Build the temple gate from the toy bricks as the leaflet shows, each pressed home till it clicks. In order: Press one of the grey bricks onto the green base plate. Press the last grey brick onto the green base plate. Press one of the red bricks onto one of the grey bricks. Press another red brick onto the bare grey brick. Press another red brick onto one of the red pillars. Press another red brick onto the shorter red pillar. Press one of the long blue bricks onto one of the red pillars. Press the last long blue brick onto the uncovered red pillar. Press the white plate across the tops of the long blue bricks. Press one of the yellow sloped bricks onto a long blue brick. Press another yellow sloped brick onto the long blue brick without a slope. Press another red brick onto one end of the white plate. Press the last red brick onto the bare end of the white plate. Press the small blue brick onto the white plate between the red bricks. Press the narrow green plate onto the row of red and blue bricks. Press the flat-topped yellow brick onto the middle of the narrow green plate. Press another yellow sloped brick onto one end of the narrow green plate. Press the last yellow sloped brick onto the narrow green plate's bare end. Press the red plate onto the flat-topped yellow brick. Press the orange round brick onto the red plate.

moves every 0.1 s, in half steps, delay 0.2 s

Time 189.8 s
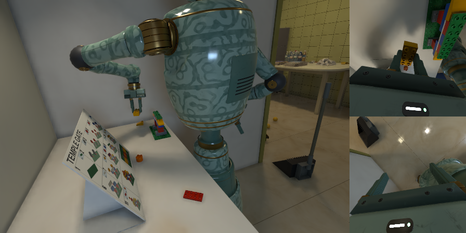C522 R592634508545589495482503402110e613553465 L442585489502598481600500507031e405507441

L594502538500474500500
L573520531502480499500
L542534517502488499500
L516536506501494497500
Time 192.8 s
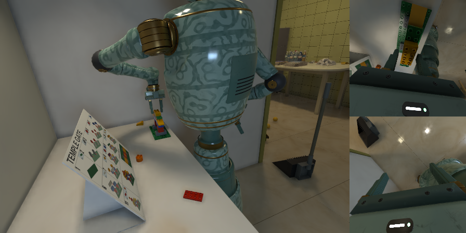C522 R592634508545589495482503402110e614553465 L463590498504598481596502529047e413510459

L440478545500464504500
L441486544501460506500
L448496539501460506500
L454502534503462505500
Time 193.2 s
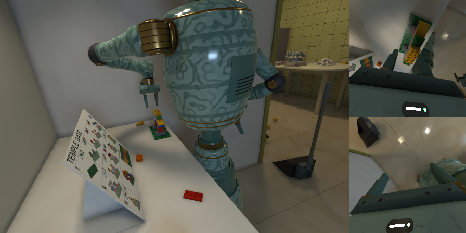C522 R592634508545589495482503402110e613553465 L453583505505598482588504548051e412505458

L456510533504460507500
L458518532504460507500
L462526532505460506500
L467530532505460506500
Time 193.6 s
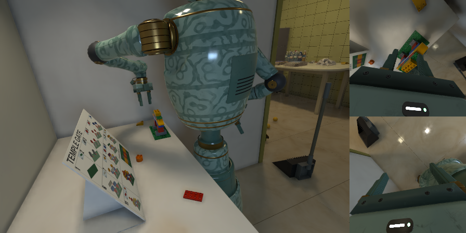C522 R592634508544589495482503402110e613553465 L444585512505599485570507571051e413505459

L472534529505460506500
L474538528505460506500
L476540529505462506500
L479544530507462505500
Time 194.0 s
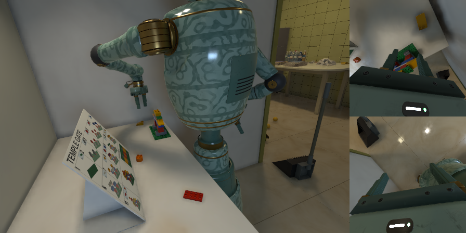C522 R592634508544589495482503402110e613553465 L437591519505599490547507588051e415509461

L481548529507460505500
L484552530507460505500
L485556534508462507500
L485558534508464507500
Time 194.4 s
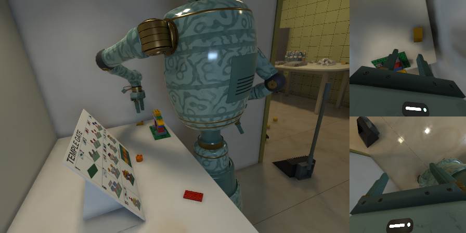C522 R592634508544589495482503402110e613553465 L432601525503600495520505598051e419515464

L489554528506474504500
L492544520504484503500
L495526509504492503500
L499508503
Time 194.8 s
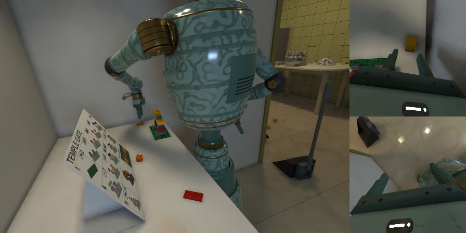C522 R592634508544589495482503402110e613553465 L430612532501600499498501600051e426523469

hold
hold
L499508498
L496520497500498500500
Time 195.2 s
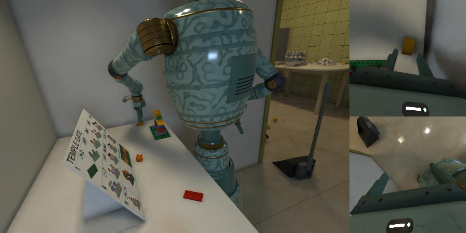C522 R592634508544589495482503402110e613553465 L429614532500600500495500600051e426524469

L497530499
L500534500
L502530499
L500520500
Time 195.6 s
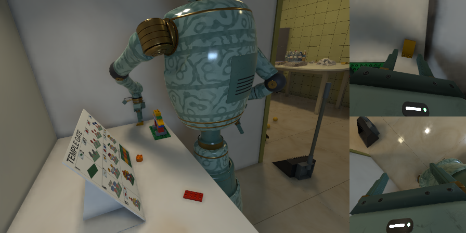C522 R592634508544589495482503402110e613553465 L429619532500600500494500600051e429528470

L500510500
hold
hold
L499498498500500500460
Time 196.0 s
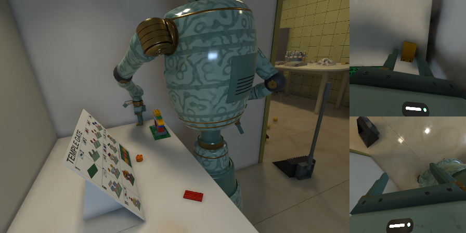C522 R592634508544589495482503402110e613553465 L429622532500600500494500600051e431530470

L499498498500500500460
L500500500500500500460
L500500500500500500490
L500496500500500500490
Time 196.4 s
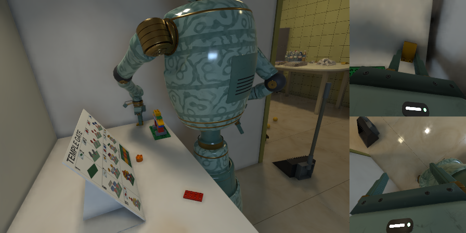C522 R592634508544589495482503402110e613553465 L429622532500600500495500600031e431530470

L500476500500500500490
L501452497500502500500
L506434486500510500500e453446481
L514432469499520498500e447440473
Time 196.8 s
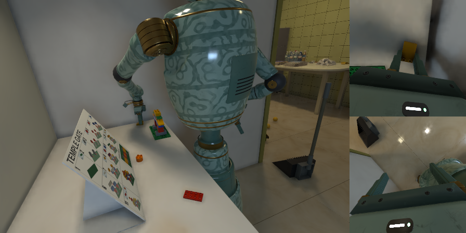C522 R592634508544589495482503402110e613553465 L429619532500600500495500600031e428526469

L515438462499530498500
L515446462497536499500
L515454466498538501500
L516456470498538501500
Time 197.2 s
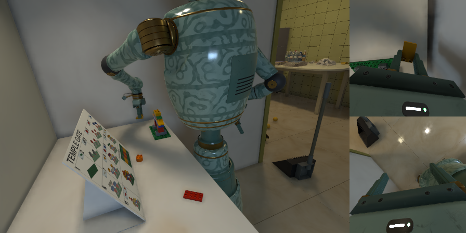C522 R592634508544589495482503402110e613553465 L431606526500600501511499599031e418515463

L515458471499538498500
L514460473499538498500
L512462474500538500500
L514462478498538501500
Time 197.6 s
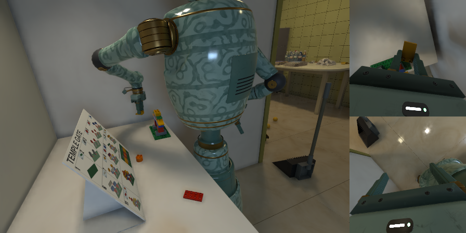C522 R592634508544589495482503402110e613553465 L434597520500600500537500593031e413510457

L516462479498538501500
L519464480497538499500
L525466479499538498500
L531470482500538500500
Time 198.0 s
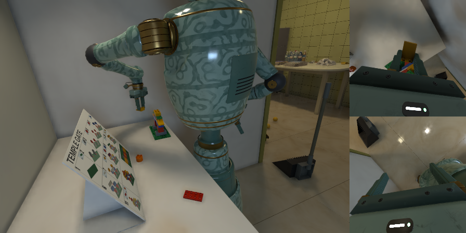C522 R592634508544589495482503402110e613553465 L437589515499600500561500579031e410505454

L538474486500538500500
L546480489500538500500
L551484491500536500500
L554488492498536501500
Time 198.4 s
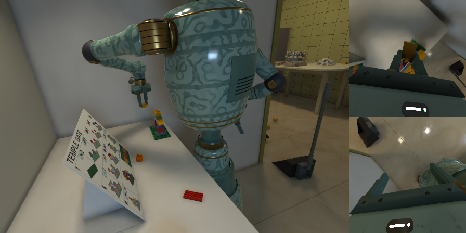C522 R592634508544589495482503402110e613553465 L444584512500600500580500560031e410502453

L560494491497536499500
L561502492499534498500
L542518495500522500500
L519528497500510500500
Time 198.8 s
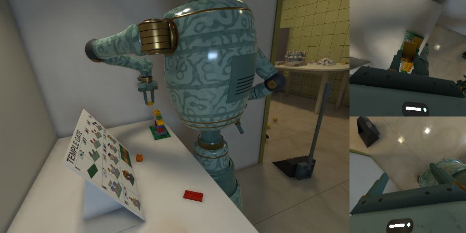C522 R592634508544589495482503402110e613553465 L456582510500600500593500537031e412502458

L506524499
hold
hold
hold
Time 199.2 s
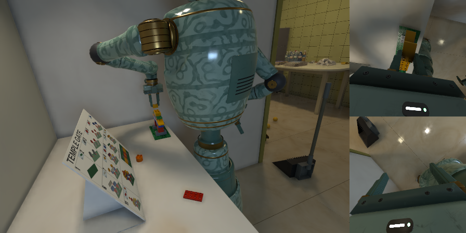C522 R592634508545589495482503402110e613553465 L460586509500600500596500529031e414505460

L498506501
L496514502
L499516503
L500514500501500502500
L502516499
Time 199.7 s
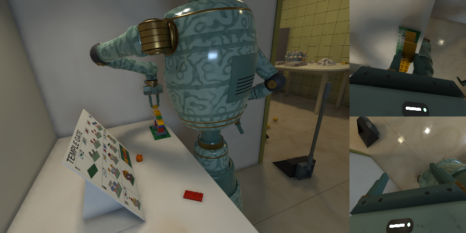C522 R592634508544589495482503402110e613553465 L459588510500600500596500530031e414507460

L501518497
L501516497
L499514498
L500512500
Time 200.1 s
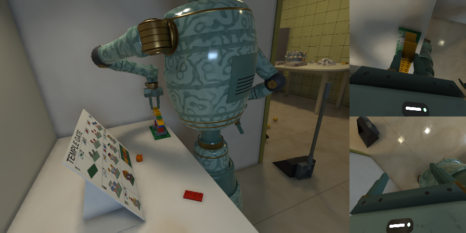C522 R592634508544589495482503402110e613553465 L460592509499600500596501530031e414509460

L500512500
L500518500
L500522500
L500528500
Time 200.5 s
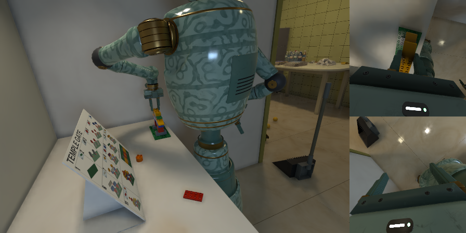C522 R592634508544589495482503402110e613553465 L459593509499600500596501530031e415510460

L500530500
L500532500
hold
hold
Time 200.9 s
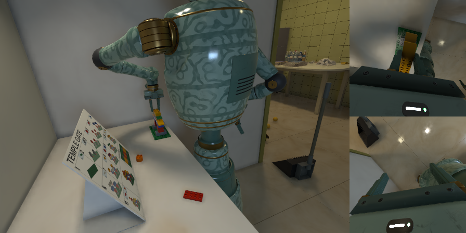C522 R592634508544589495482503402110e613553465 L460594509499600500596501530031e415511460

L499510498
L499502498499500498516
L500500500
L502498499500500500500
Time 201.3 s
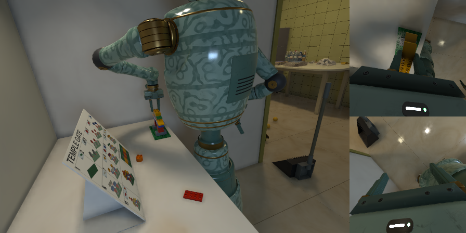C522 R592634508544589495482503402110e613553465 L459594510499600500596501530042e415511460

hold
L500494500
L498472501
L496450497500500500504
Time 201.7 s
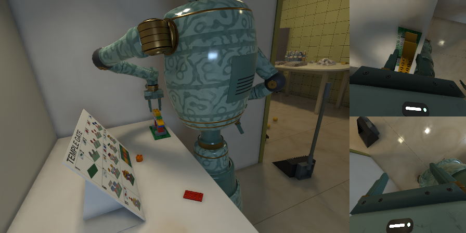C522 R592634508544589495482503402110e613553465 L460594509499600500596501530047e415511460

L474440479500496500500
L451450459500492500500
L426480440500488500500
L415514430500486500500
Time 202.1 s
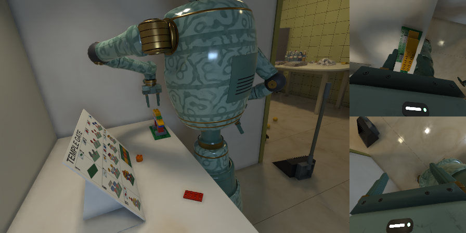C522 R592634508544589495482503402110e613553465 L454583506499600500595501532051e410503454

L411530428498484501500
L411534428498484501500
L411534428498484501500
L411532428500484500500
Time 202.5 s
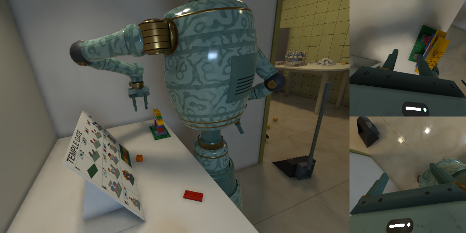C522 R592634508544589495482503402110e613553465 L436588491499600500591501542051e403504434

L410532426500484500500
L412532429500484500500
L422528436498486501500
L433524444498490501500
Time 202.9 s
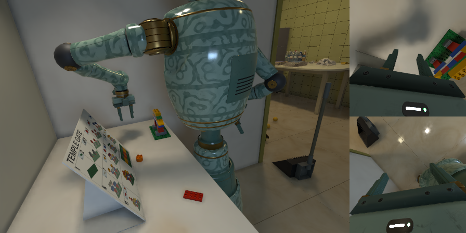C522 R592634508544589495482503402110e613553465 L418594476500600500585500552051e401506414

L448518457498494501500
L463514469501496502500
L479506484
L493502495
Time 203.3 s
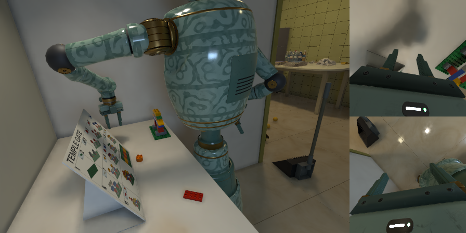C522 R592634508544589495482503402110e613553465 L407598468500600499582500557051e402506406

hold
hold
hold
B503498500
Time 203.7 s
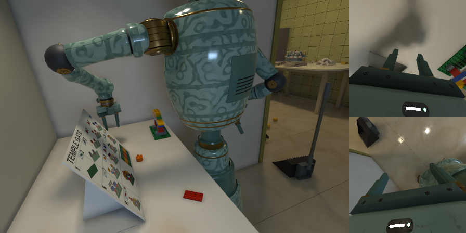C522 R592634508544589495482503402110e613553465 L406599467499600500582501557051e402507404

B509496499
B517493498
B523491498
B528488498
B531486497
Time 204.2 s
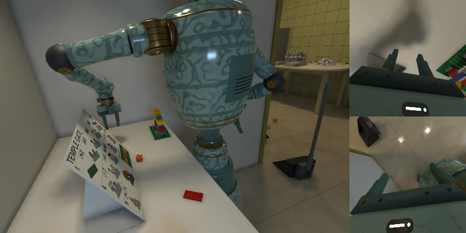C522 R591634513544589495482503402110e611553471 L404599472499600500582501557051e400507411

B534485497
B535485497
B535485497
B533486497
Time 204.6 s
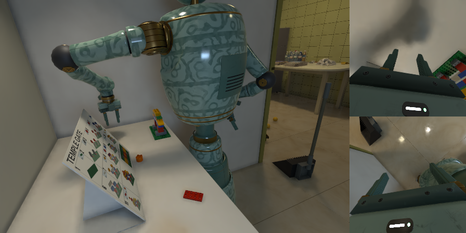C522 R587634526544589494481503402110e607553484 L400599486499600500583501556051e396507426

B529488497
B525489497
B519491498
B512494499
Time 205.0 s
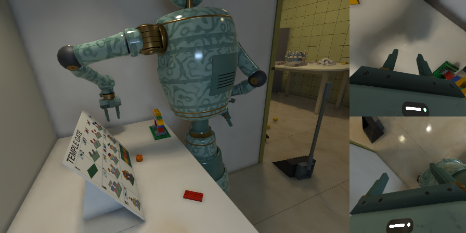C522 R583634539544589494480503402110e603553497 L396599501499600500583501556051e391507440

B505498500
hold
hold
hold
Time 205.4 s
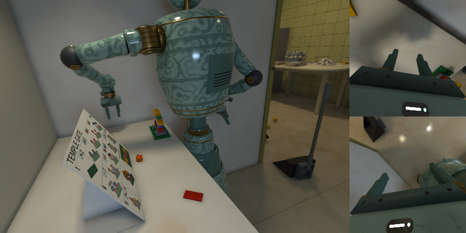C522 R582634544544589494480503402110e603553500 L395599506499600500583501555051e390507444

hold
hold
hold
L479502493500498500500
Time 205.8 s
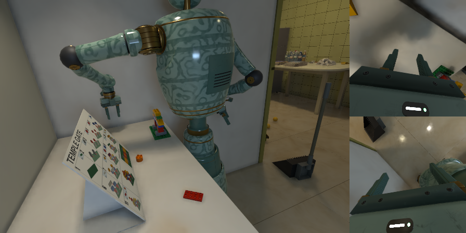C522 R582634543544589494480503402110e603553500 L395599506499600500583501555051e390507444

L453504490500494500500
L427508482500490500500
L412510479500486500500
L401510475500484500500
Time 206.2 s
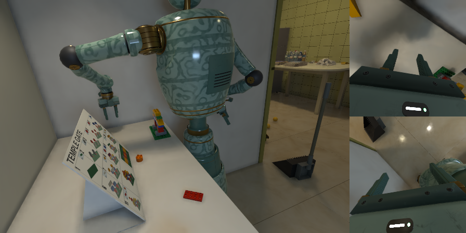C522 R582634543544589494480503402110e603553500 L390600505499600500582501557051e390507443

L396510475500482500500
L396512475500480500500
L396512475501480502500
L396512475501480502500
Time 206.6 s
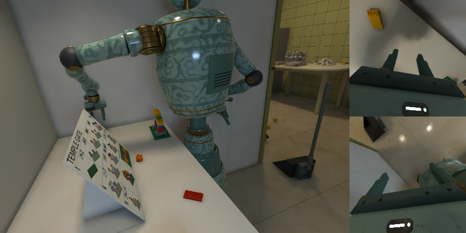C522 R582634543544589494480503402110e603553500 L368602500500600500574500567051e391509443

L404516476500482500500
L421528481500486500500
L443540488501490502500
L468542493499494503500
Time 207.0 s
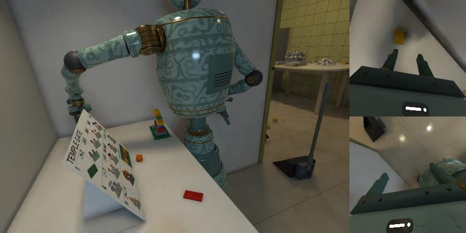C522 R582634543544589494480503402110e603553500 L350605495501600500566500576051e391512449

L488538497499496503500
L497524499
hold
L500500500
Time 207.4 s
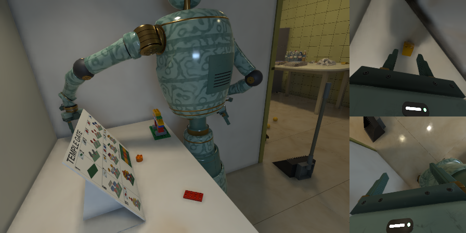C522 R582634543544589494480503402110e603553500 L341614493500600500561500579051e393521459

hold
L501500502
L500510504
L500522504
L500532504
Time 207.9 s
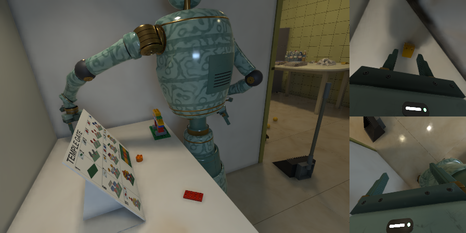C522 R582634543544589494480503402110e603553500 L341614494500600500561500579051e393522459

L499534503
L500530500
L501520497
L499510498500500500500
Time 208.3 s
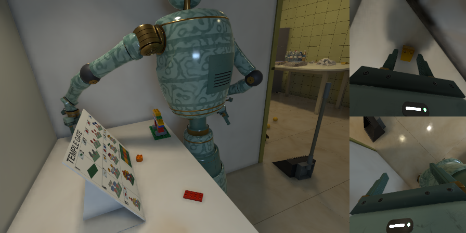C522 R582634543544589494480503402110e603553500 L341621494500600500561500579051e397529466

L500504500
hold
L500498500500500500460
L500498500500500500460
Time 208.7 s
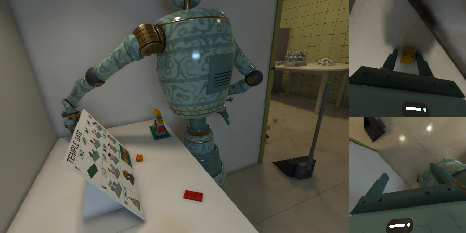C522 R582634543544589494480503402110e603553500 L341623494500600500561500579051e398531469

L500498500500500500460
L501500502500500500490
L500500500500500500490
L500500500500500500490
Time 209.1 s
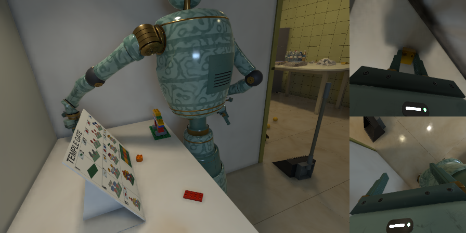C522 R582634543544589494480503402110e603553500 L341623494500600500561500579031e398531469

hold
hold
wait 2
L500476500
L503452501e465442442
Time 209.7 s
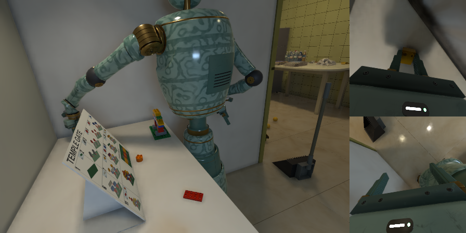C522 R582634543544589494480503402110e603553500 L341623494500600500561500579031e398531469

L520436495500508500500e462420418
L544436490500518500500
L556442488502524499500
L561454488501524497500
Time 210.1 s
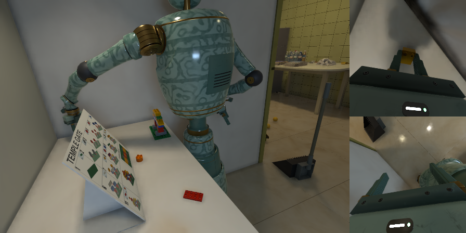C522 R582634543544589494480503402110e603553500 L344614494499600500564501577031e392517454

L556466491499520498500
L541476493499514498500
L522486496
hold
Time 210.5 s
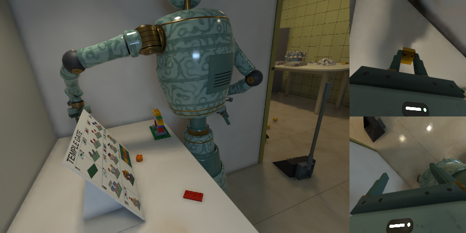C522 R582634543544589494480503402110e602553500 L354605492499600500574500567031e391510443

hold
hold
hold
B498497501
B493492503
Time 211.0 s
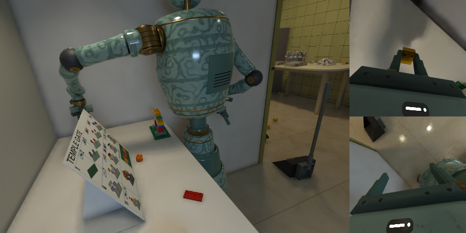C522 R582634543544589494480503402110e603553500 L357604491500600500576500565031e391509441

B487486505
B481480507
B476474509
B472470510
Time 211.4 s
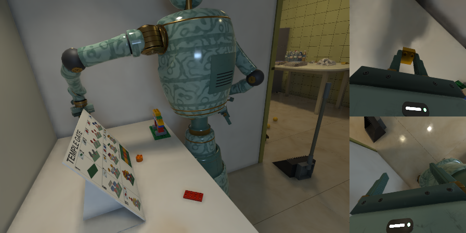C522 R587634544545589494481503402110e609553501 L362604489500600500575500566031e399509439

B470466511
B468463513
B465461514
B465462514
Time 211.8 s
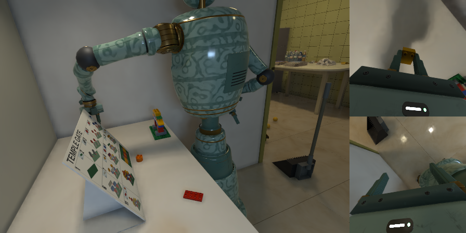C522 R602634545545589496484503401110e627553503 L379604484500600500573500568031e419509434

L502498499 B466462513
B467463512
B469466511
B473470511
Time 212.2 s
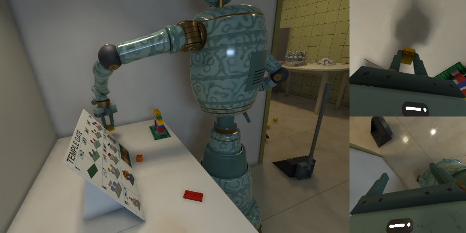C522 R621634547545589498488503401110e648553506 L401604477500600500571500571031e442509430

B477475509
B482480507
B487486505
B493492503
